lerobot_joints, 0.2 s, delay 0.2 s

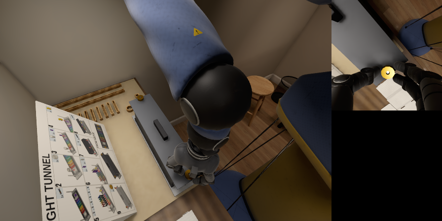R joints 100 21 -115 138 -69 -10 46, 452 -45 156, 1 0 -100, -92 39 0, 28, tips 0 -26 176, 15 25 178, -15 25 178. Torso joints 842. Base. Camera 549 94 663, -9 -62 -78, -99 13 1
{"j1.pos": 99.7, "j2.pos": 21.3, "j3.pos": -114.8, "j4.pos": 137.8, "j5.pos": -69.0, "j6.pos": -9.7, "j7.pos": 46.0, "grip.pos": 19, "thumb_x.pos": 0.0, "thumb_y.pos": -25.9, "thumb_z.pos": 176.3, "index_x.pos": 15.2, "index_y.pos": 24.9, "index_z.pos": 178.0, "middle_x.pos": -15.2, "middle_y.pos": 24.8, "middle_z.pos": 178.0, "t1.pos": 842.4, "forward.pos": 0.0, "left.pos": 0.0, "turn_left.pos": 0.0}

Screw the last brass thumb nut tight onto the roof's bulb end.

{"j1.pos": 100.2, "j2.pos": 20.9, "j3.pos": -115.2, "j4.pos": 137.6, "j5.pos": -68.4, "j6.pos": -9.4, "j7.pos": 2.0, "grip.pos": 19, "thumb_x.pos": 0.0, "thumb_y.pos": -25.1, "thumb_z.pos": 176.2, "index_x.pos": 15.2, "index_y.pos": 25.0, "index_z.pos": 177.9, "middle_x.pos": -15.2, "middle_y.pos": 24.9, "middle_z.pos": 177.9, "t1.pos": 842.1, "forward.pos": 0.1, "left.pos": 0.0, "turn_left.pos": 0.0}
